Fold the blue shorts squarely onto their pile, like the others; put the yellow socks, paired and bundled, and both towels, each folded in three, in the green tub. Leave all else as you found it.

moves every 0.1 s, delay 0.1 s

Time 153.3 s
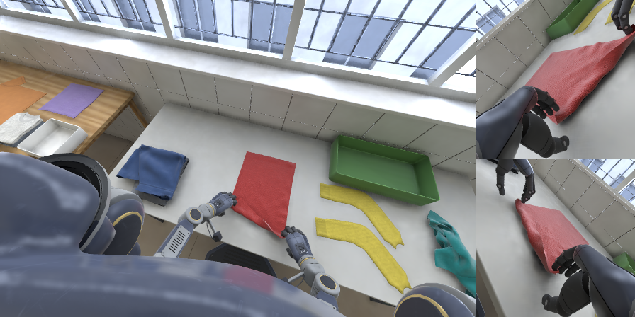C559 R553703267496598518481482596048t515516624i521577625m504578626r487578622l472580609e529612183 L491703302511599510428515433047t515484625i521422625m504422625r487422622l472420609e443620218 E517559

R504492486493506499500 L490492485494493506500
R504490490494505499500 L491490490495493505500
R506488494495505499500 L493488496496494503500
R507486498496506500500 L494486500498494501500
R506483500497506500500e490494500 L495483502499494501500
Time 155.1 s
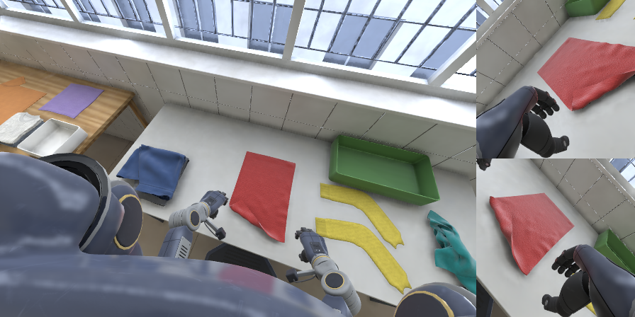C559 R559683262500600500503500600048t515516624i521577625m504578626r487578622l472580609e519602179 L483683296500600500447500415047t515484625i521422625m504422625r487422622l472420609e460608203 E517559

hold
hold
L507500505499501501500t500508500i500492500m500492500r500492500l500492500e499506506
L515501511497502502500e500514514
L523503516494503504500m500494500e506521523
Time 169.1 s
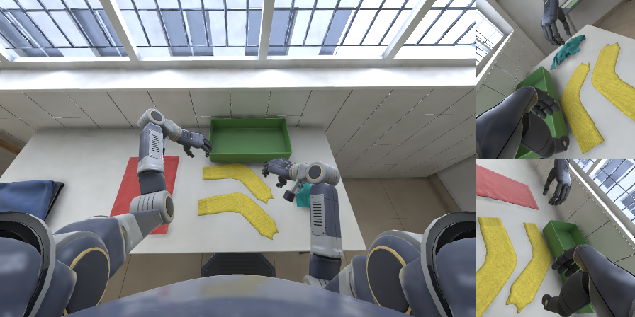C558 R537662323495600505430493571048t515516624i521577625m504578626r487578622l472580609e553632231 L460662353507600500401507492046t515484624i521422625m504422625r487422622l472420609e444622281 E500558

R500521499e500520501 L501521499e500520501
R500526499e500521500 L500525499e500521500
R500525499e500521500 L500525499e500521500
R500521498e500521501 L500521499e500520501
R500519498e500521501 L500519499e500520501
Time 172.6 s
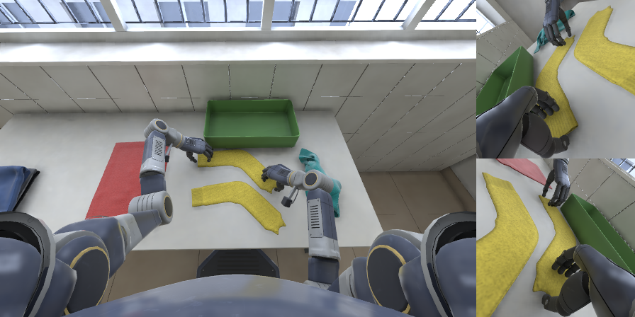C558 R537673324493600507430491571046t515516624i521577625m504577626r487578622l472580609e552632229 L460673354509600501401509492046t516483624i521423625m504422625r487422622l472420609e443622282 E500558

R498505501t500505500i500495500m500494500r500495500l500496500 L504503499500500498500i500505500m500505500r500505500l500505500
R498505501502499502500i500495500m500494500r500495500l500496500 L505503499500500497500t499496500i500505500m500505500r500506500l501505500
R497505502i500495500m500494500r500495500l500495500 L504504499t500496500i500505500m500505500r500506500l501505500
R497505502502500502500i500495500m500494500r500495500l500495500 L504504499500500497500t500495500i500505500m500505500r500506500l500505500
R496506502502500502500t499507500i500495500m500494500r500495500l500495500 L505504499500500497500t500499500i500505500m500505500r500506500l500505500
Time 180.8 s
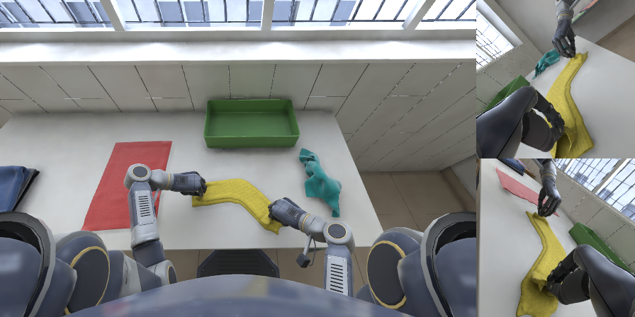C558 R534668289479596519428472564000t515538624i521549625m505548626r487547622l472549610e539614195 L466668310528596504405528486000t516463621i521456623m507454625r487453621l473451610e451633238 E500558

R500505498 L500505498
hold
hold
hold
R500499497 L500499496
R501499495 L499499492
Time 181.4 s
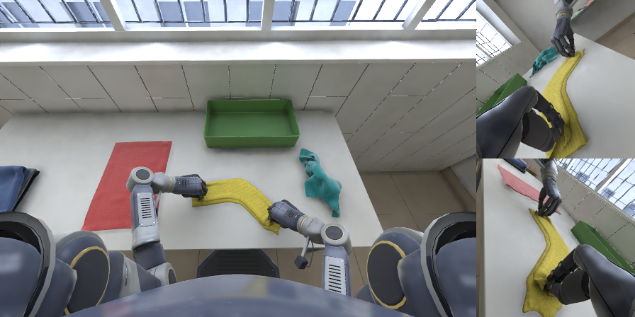C558 R534671288479596519428472564000t515538624i521549625m505548626r487547622l472549610e539614195 L466670309527596504405528486000t516463621i521456623m507454625r487453621l473451610e452633237 E500558

R501499494 L499499490
R501499494 L499499491
L499499495
hold
hold
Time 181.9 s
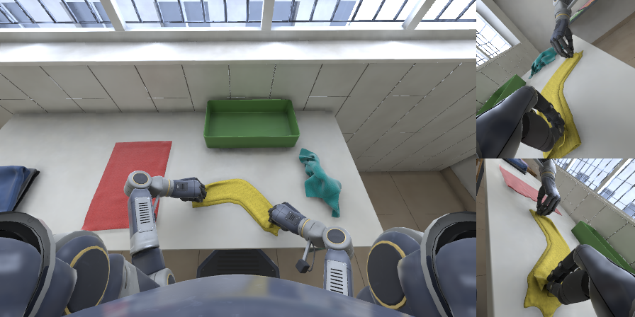C558 R534670286479596519428472564000t515538624i521549625m505548626r487547622l472549610e538613194 L465670306527596504405528486000t516463621i521456623m507454625r487453621l473451610e452632234 E500558

hold
Rt503528486i498484492m500492495r500502500l499502500 L500499499t502481493i498511494m498506496r500497501l499498500
R500499499t501510495i500503500m499507499r500511501l498509501 Lt501495499i500492502m497492500r500491501l497487502
R500498499t500485501i500521501m499522501r499527501l497525501 L500498499t499515503i501474503m497474501r498477502l498474501
Rt500473501i500527500m500530500r500531501l501529500 Lt499524503i500470502m499471502r500469501l500473500
Rt500471502r501520499l502521499 Lt499524502i499475500m499480500r501477499
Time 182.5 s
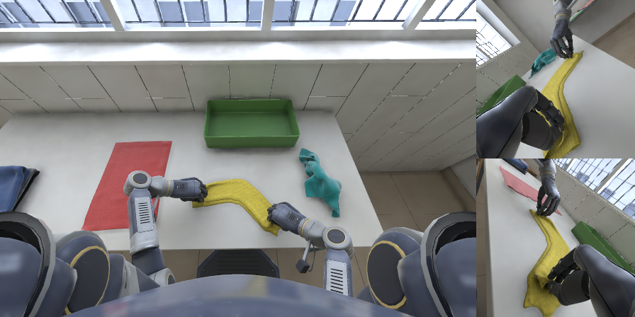C558 R534670286479596519428472564002t515539623i521556626m504557626r487559623l470560611e538613194 L465670306527596504405528486003t516463622i522446626m505444625r487443623l470438611e452632234 E500558

R500499500t500485500i500513499m500512499r501508498 L501499500i499486499m499487499r502489498l502491499
R500498500t500496499r501503499l501504499 L501498500t500505500m499494499r501496499l501495499
Rm500501500
R501498499t500501500 L500498499
hold
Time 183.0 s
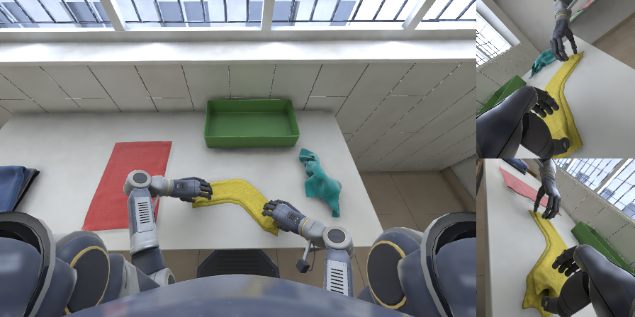C558 R534669286479596519428472564052t515513624i521580625m504580625r488580622l472582609e538613194 L466669306527596504405528486052t515487624i521420625m504420625r488419622l472418610e452632234 E500558

R500499499
R500498499 L499498499
R502494498 L497494499
R504490496 L495490499500499500500
R504487496499500499500 L492485499499496501500
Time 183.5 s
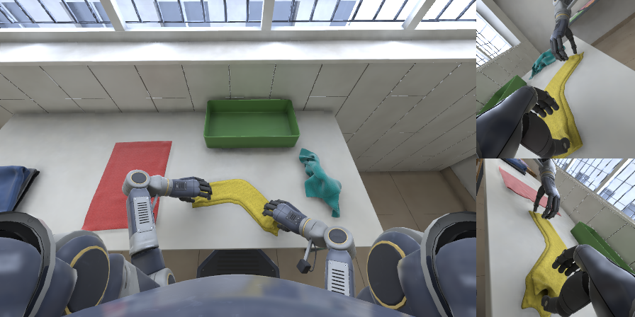C558 R534668286479596519428472564052t515514624i521580625m504580625r488581622l472583609e538612193 L465668306527596504405528486052t515487624i521420625m504420625r488419622l472417609e452632234 E500558

R504486497498500498500 L490481498499492502500
R504487498498501498500e507498496 L489480497499489503500
R503487498497501498500e510498495 L489480497499487503500
R502488499497501497500 L489479496499487503500
R502490500498501497500 L489480495499487503500
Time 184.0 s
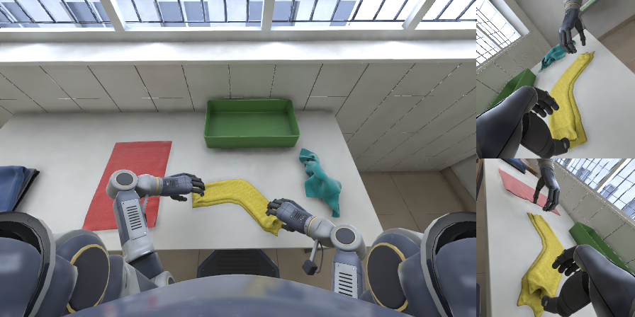C558 R537661284482597515428477565052t515514624i521580625m504580625r488581622l472583609e540611191 L459658305523597507407524470052t515487624i521420625m504420625r488419622l472417609e453632231 E500558

R501493499498501497500 L489481495499487503500
R501494499498501497500 L490481495499488503500
R500496500498501498500 L492485496499490502500
L494490497499493501500
R500500500499500499500 L497495498
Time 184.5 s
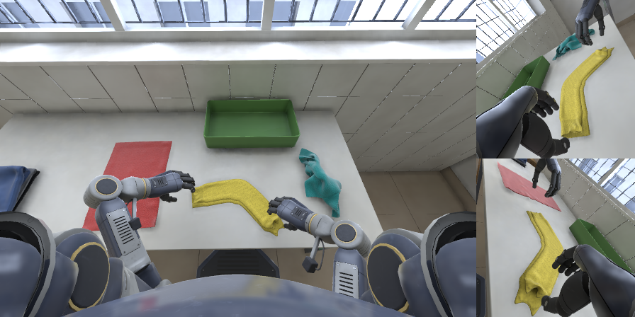C558 R537657284488599512428483568052t515514624i521580625m504580625r488581622l472583609e541611191 L453648303516598509416518449052t515487624i521420625m504420625r488419622l472417609e455631227 E500558

hold
R500500500500500500500
hold
Rt500497500i500503500m500503500r500503500l500503500
R500503499
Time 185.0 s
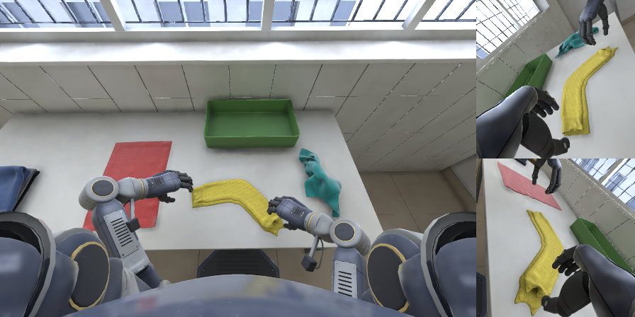C558 R537657284489599511428484568052t515514624i521580625m504580625r488581622l472583609e541611191 L453647302515598509417518447052t515487624i521420625m504420625r488419622l472417609e456631227 E500558

R499507499i500502500
R498511499
R497513498499500499500
R498514498
R499515499
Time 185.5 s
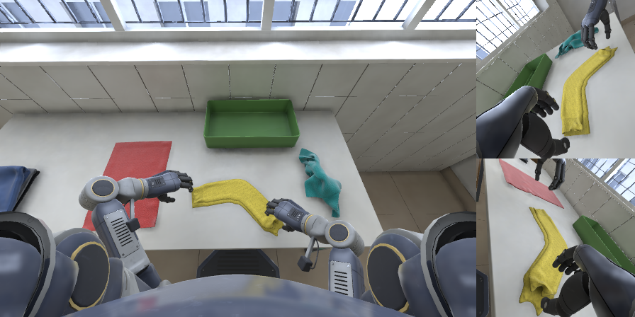C558 R536662284489599510428486568057t515511624i521583625m504583625r488584622l472586609e541611191 L453647302515598509417518447052t515487624i521420625m504420625r488419622l472417609e456631227 E500558

R499515500
R500515500
R500515500
R500514499
R500511499
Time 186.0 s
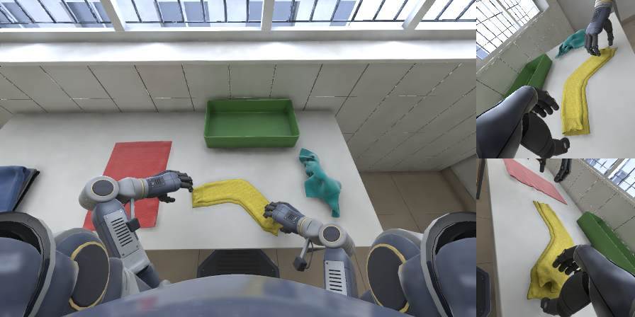C558 R536671284489599510428486568057t515511624i521583625m504583625r488584622l472586609e542612192 L453647302515598509417518447052t515487624i521420625m504420625r488419622l472417609e456631227 E500558

R500508499
hold
hold
hold
R500504501t500505500i500496500m500496500r500496500l500496500
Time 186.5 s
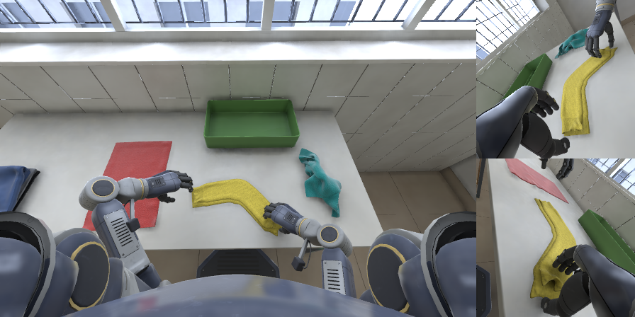C558 R536673284490599509428486568057t515511624i521583625m504583625r488584622l472586609e542612192 L453647303515598509417518447052t515487624i521420625m504420625r488419622l472417609e456631227 E500558

R499504501501500502500t500506500i500495500m500495500r500495500l500495500
R498504501502500502500t499506500i500495500m500495500r500495500l500496500
R497504502502500502500i500495500m500495500r500495500l500496500
R497505503502500503500i500495500m500495500r500495500l500496500
R497505503503500503500i500495500m500495500r500495500l500496500
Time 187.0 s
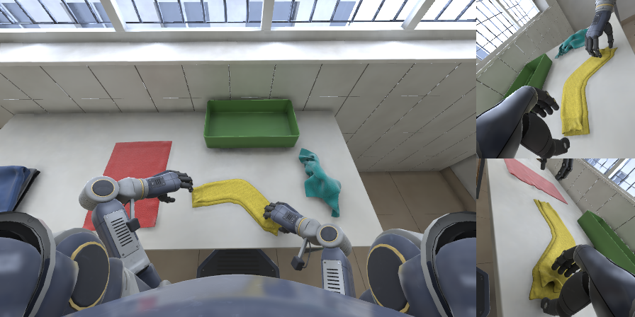C558 R535673285489599511428485568050t515511624i521576625m504576625r488577622l472579609e542612192 L453647303515598509417518447052t515487624i521420625m504420625r488419622l472417609e456631227 E500558

R497505502503500503500t500501500i500495500m500495500r500494500l500496500
R497506502503500503500i500495500m500495500r500494500l500495500
R497506502503500504500i500495500m500495500r500494500l500495500
R497506502503500504500i500495500m500495500r500494500l500495500
R497507502504499505500i500495500m500495500r500494500l500495500
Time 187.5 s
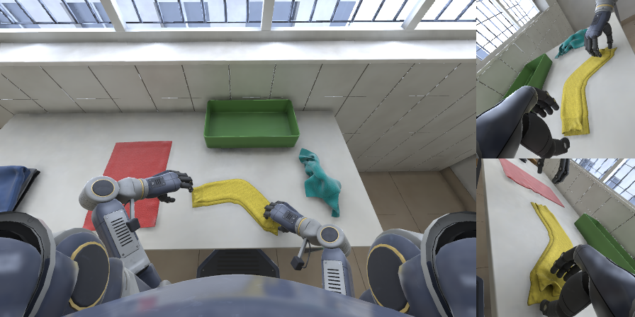C558 R534672286486598514429480568046t515507624i521568625m504568625r488568622l472572609e542612193 L453647303515598509417518447052t515487624i521420625m504420625r488419622l472417609e456631228 E500558

R496508502505499505500i500495500m500495500r500494500l500495500
R496509502505500506500i500494500m500495500r500494500l500495500 L500500501
R496509502506500507500i500494500m500494500r500494499l500495500
R495510503507499508500i500494500m500494500r500494499l500494500
R495511503507499509500i500494500m500494500r500494500l500494500
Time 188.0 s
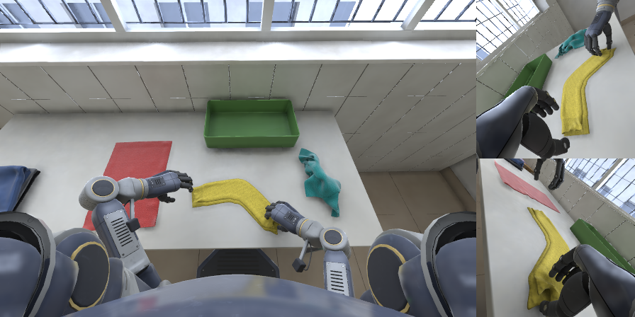C558 R533671287479596520430471566038t515506624i521559626m504560626r488558622l472564609e542612193 L453647303515598510417518447052t515487624i521420625m504420625r488419622l472417609e456631228 E500558

R496512503506500507500t500504501i500494500m500494500l500494500
R496513503t500502501i500494500m500494500r500495500l500494500
Ri500494499m500494500r500495500l500494500
Ri500493499m500494500r500495500l500494500
Rt500510501m500498499r500496500l501494500
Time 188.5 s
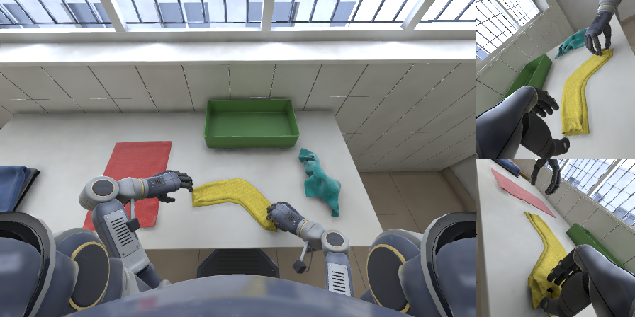C558 R533671288475594524432465564024t515511624i521550625m504550626r488550622l472554610e542612193 L453647303515598510417518447052t515487624i521420625m504420625r488419622l472417609e456631228 E500558

Rt501522498i499491496m501496497
Rt502535493i498485493m501492496
Rt503534490i498485492m501490496
hold
Rt503526490
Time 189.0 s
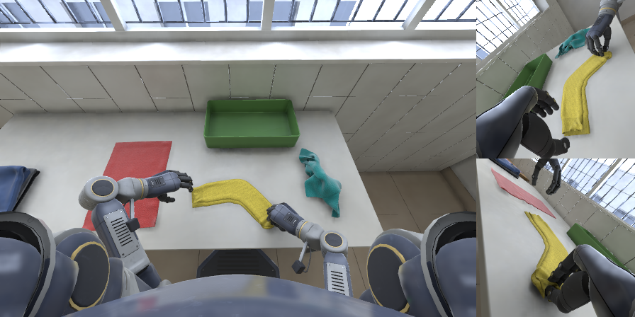C558 R532673288473593525432463564000t516531622i520545624m504545624r488547622l473549610e542612193 L453647303515598509417518447052t515487624i521420625m504420625r488419622l472417609e456631227 E500558

Rt503526490
Rt503526490
R499504500
R499500500499499500500
R499495500499499499500t503526490
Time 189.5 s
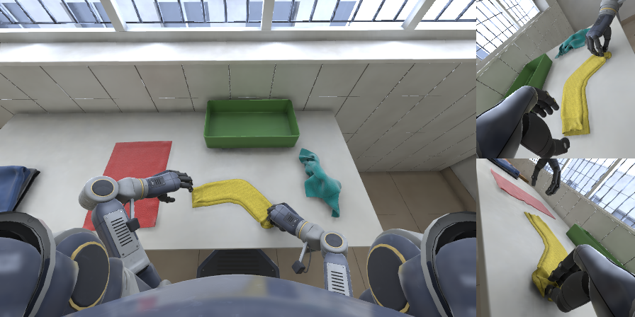C558 R532673288473593526432463564000t516532622i520546624m504545624r488547622l473549609e542612193 L453647303515598509417518447052t515487624i521420625m504420625r488419622l472417609e456631227 E500558

R498486501499498499500
R497480501499498499500
R496478501498497497500
R495479501497496496500
R494479503497496496500
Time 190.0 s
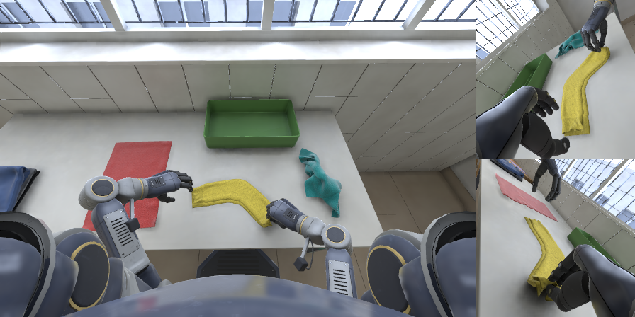C558 R530664289476595521428468561000t516532623i520546624m503545625r488547622l473549609e544612192 L453647302515598509417518447052t515487624i521420625m504420625r488419622l472417609e456631227 E500558

R491479504497496496500
R489480504496496496500
R489481503496496496500
R491485503497496497500
R493490502498497498500
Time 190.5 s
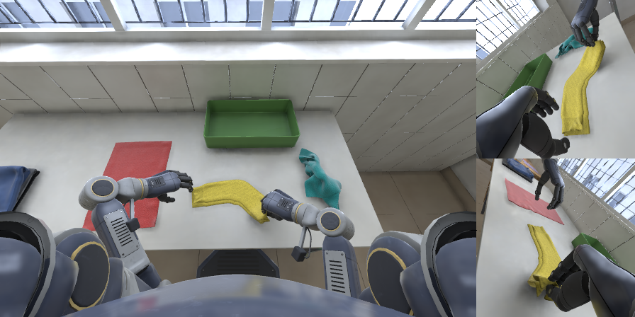C558 R525653290482597513421477558000t516532623i520546624m504545625r488547622l473549609e548616195 L453647302515598509417518447052t515487624i521420625m504420625r488419622l472417609e456631227 E500558

R496495501
hold
hold
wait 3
R496495501500499499500 L496498499500498501500
R490490504499497498500 L491497498500496501500
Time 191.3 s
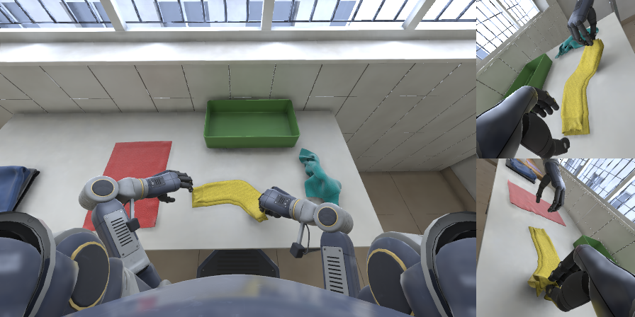C558 R524652291483598512420479556000t516532623i520546624m504545624r488547622l473549609e549618198 L453647302515598509417518447052t515487624i521420625m504420625r488419622l472417609e456631227 E500558

R483486507498494496500 L485495496499494501500
R479484509498493495500 L482494496499493501500
R477484510498493495500 L481494496499492501500
R476486510497492496500 L482494496499492501500
R476490509497492496500 L482495496500492501500
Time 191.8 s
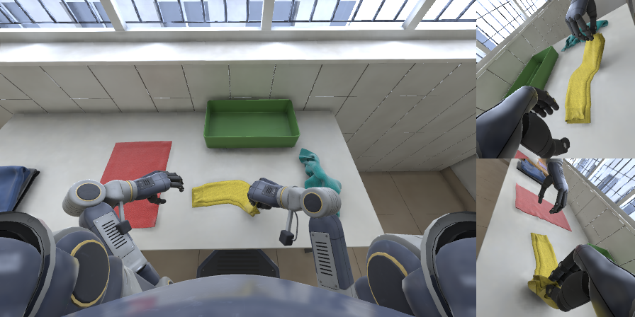C558 R515644295489599507413487548000t516532623i520546624m504545624r488547622l473549609e554626212 L444644301512599510423516438052t515487624i521420625m504420625r488419622l472417609e456631229 E500558

R477492509498493495500 L482495496500492501500
R476495509498492495500 L483495495499491501500
R476498509498491495500 L484496495499491501500
R475501509498491495500 L484496495499492501500
R474504509498491495500 L484496495499491501500
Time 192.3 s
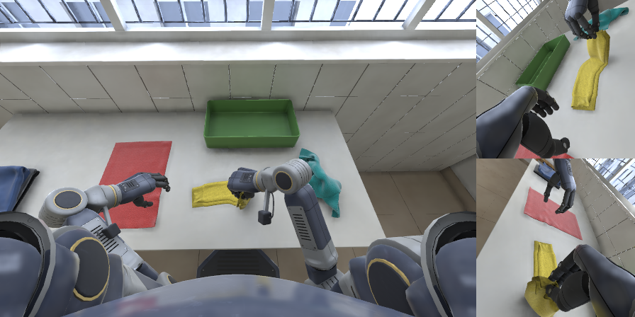C558 R502641300498600501406498535000t516532623i520546624m504544624r488547622l473549609e557633237 L435642299509599510434514426052t515487624i521420625m504420625r488419622l472417609e457632231 E500558

R474507508499491495500t502526489 L485496496499491500500
R474509508499491495500 L485497495499491500500
R475510508499490495500 L486497495499491501500
R476511508499490495500 L487497495499491501500
R477512508499491495500 L489497496499492501500
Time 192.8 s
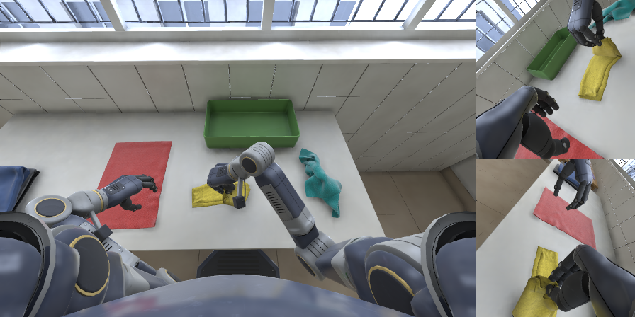C558 R488645305509600499402509517000t516532623i520546624m504544624r488547622l473549609e554632257 L426640297506599510448512415052t515487624i521420625m504420625r488419622l472417609e457632233 E500558

R479513507500492495500 L490497496499492501500
R480516507500492495500 L490496496499492501500
R481518506500493495500 L491496496499493501500
R482520506500493495500 L493497497499493500500
R484522505501493496500 L494498497500493500500
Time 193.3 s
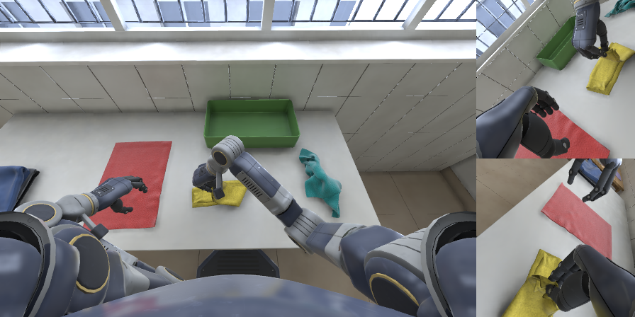C558 R476654310520598499402520502000t516532623i520546624m504544624r488547622l473549609e548627270 L420638295504600508461509408052t515487624i521420625m504420625r488419622l472417609e457632235 E500558

R487523503501495497500 L495499498500495501500
R490522502501496497500 L497499498500497501500
R493518501 L498499499500497500500
R496513500500499499500 L499500499
R499507499500499499500 L500500499
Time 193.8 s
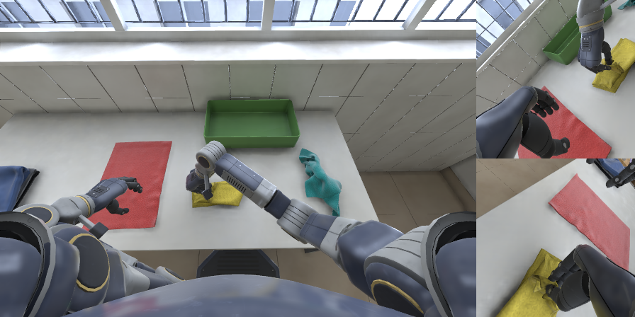C558 R470666312527596502404527493000t516532623i520546624m504544624r488547622l473549609e543625275 L417638294503600508470509405052t515487624i521420625m504420625r488419622l472417609e458632234 E500558

hold
hold
hold
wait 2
L502499498
hold
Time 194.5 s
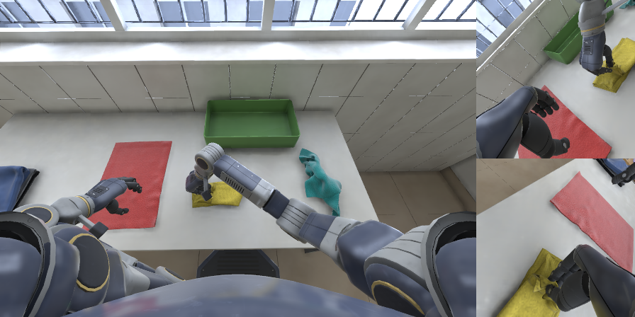C558 R469668312528596502404528492000t516532623i520546624m504544624r488547622l473549609e543624275 L417638294503600508470509405052t515487624i521420625m504420625r488419622l472417609e458632234 E500558

hold
hold
R498500500
R496500501
R495500501
R495501501
